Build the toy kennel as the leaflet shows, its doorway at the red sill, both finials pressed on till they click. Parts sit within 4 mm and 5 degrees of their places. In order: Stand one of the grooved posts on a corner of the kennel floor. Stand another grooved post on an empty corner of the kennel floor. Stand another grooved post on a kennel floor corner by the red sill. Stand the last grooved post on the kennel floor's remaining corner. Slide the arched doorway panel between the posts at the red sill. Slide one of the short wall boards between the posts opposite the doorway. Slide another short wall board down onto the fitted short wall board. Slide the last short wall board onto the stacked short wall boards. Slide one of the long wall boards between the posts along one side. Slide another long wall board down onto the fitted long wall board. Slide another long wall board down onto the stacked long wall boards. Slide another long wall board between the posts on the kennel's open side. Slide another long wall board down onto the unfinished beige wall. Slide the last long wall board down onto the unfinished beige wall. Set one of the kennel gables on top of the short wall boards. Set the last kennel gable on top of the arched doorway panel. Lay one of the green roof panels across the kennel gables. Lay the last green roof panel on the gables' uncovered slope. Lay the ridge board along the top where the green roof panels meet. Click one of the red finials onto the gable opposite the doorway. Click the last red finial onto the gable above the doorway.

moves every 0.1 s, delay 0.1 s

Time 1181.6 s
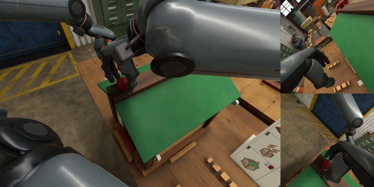C548 R488561315499600499427500568045t516516623i526577625m506578624r485576621e592525270 L468580372501600500420501441046t517484624i526422625m506422625r485422621e400510287 E529549

R500500500t500500501
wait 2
R500490500t501494500i501506500m500506500r499506500 L489498505t500505500i501495500m500495500r500495500
R501479500t501489500i501511500m500511500r499511500 L478496512t500511500i501489500m500489500r499489500
R505470497t500486500i501514500m500514500r499514500e501486493 L467494518t500514500i501487500m500487500r499487500
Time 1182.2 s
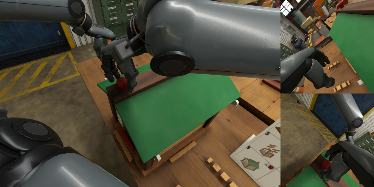C548 R488558315499600499427500568051t517513624i527581625m506580624r484581621e592523270 L465580374501600500420501440051t517487624i527419625m506419625r484419621e399511287 E529549

R511465493 L460494521
R522466488 L457493522
R532470483 L460493521i500498500
R537472481 L468493517i500499500r500499500
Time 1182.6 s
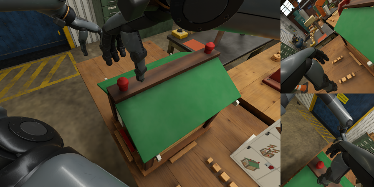C548 R495544311499600499427500568074t516502624i528592625m506592624r483592621e598519263 L448577383501600500420501441074t517499624i528408625m506408625r483408621e398514288 E529549

R537472480 L477495512
R535473481 L487498507
R531476483e517496475
R525481486e513497479 L499500500
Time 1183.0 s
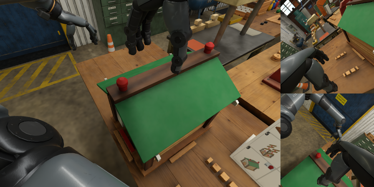C548 R510532303498600499427499568075t516501624i528592625m506592624r483592621e607519252 L439575387501600500419501441075t517499624i528408625m506408625r483407621e397516290 E529549

R519485489
R510492495
hold
hold
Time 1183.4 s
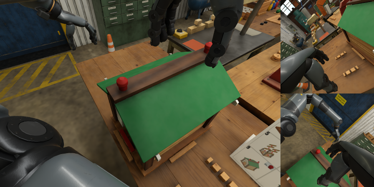C548 R516527299498600499427500568075t516501624i528592625m506592624r483592621e609518249 L439575387501600500420501441075t517499624i528408625m506408625r483407621e397516290 E529549

hold
hold
R501500499
hold
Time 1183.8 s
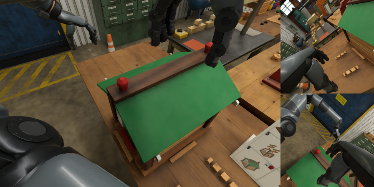C548 R516527299499600499427500568075t516501624i528592625m506592624r483592621e609518249 L439575387501600500420501441075t517499624i528408625m506408625r483407621e397516290 E529549

R501500499
hold
hold
hold
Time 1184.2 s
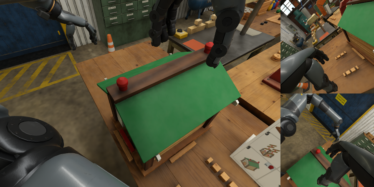C548 R517527299499600499427500568075t516501624i528592625m506592624r483592621e609518248 L439575387501600500420501441075t517499624i528408625m506408625r483407621e397516290 E529549

hold
hold
hold
hold
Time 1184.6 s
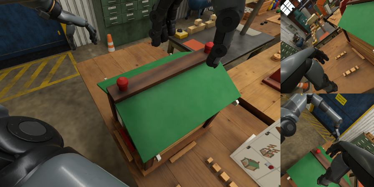C548 R517527299499600499427500568075t516501624i528592625m506592624r483592621e609518248 L439575387501600500420501441075t517499624i528408625m506408625r483407621e397516290 E529549

hold
hold
hold
hold
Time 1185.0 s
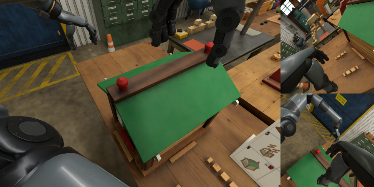C548 R517527299499600499427500568075t516501624i528592625m506592624r483592621e609518248 L439575387501600500420501441075t517499624i528408625m506408625r483407621e397516290 E529549

done
